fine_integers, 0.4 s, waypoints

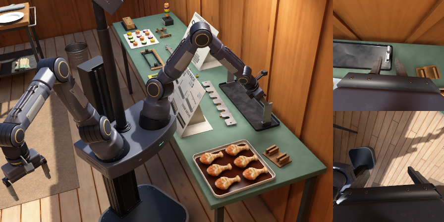R 202 -560 397, 0 0 -100, 0 -100 0, 110. L 419 590 180, 28 46 -84, 86 -51 0, 36. Base. Camera 1113 -782 1247, -58 56 -59, 73 68 -8
20152,-55999,39718,-31411,4,36,11000,41868,58987,18009,-24136,-13673,-7096,3580,0,0,0

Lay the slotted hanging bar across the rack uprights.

20146,-55936,39750,-31404,1,17,11000,35953,57889,20453,-26481,-11215,-6565,7580,5,2,0
